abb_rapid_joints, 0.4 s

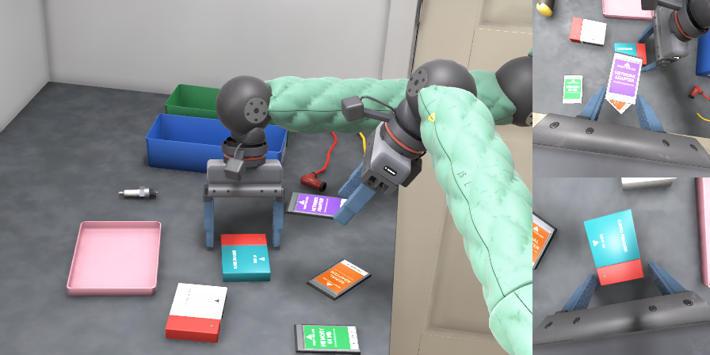R joints 33 5 -40 76 38 -93 109, 784 78 815, -8 24 -97, 94 34 0, 92. L joints 27 38 -56 125 16 -92 67, 625 122 939, 50 4 -87, 9 -100 1, 53. Torso joints 872. Camera 492 1126 1570, 21 -83 -51, -96 -27 4
T_ROB_R: MoveAbsJ [32.7,4.7,-39.6,75.5,37.7,-93.4,108.6], vmax, fine, tool0;
T_ROB_R: g_MoveTo 91.6;
T_ROB_L: MoveAbsJ [27.0,38.1,-56.5,124.8,15.8,-92.0,67.5], vmax, fine, tool0;
T_ROB_L: g_MoveTo 52.8;
Set_torso [871.7];

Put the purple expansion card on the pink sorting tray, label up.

T_ROB_R: MoveAbsJ [33.4,5.4,-38.5,79.4,38.6,-97.5,110.0], vmax, fine, tool0;
T_ROB_R: g_MoveTo 109.6;
T_ROB_L: MoveAbsJ [30.0,40.4,-56.2,120.7,22.1,-83.5,56.7], vmax, fine, tool0;
T_ROB_L: g_MoveTo 42.9;
